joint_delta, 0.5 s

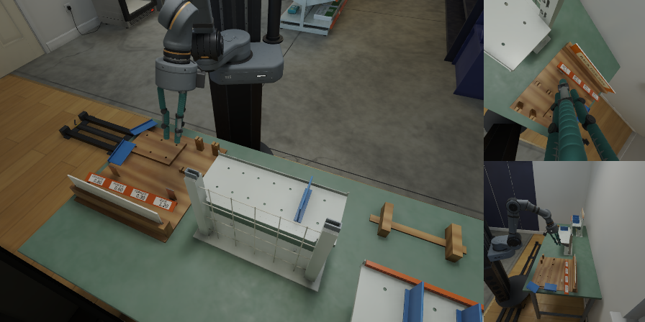R joints 35 -31 4 114 -27 50 -72, 562 -164 242, 32 -18 -93, 83 -42 37, 25. Torso joints 701. Base. Camera 1125 27 768, -66 -1 -75, 2 100 -3

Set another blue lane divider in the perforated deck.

R585559547492587496514500
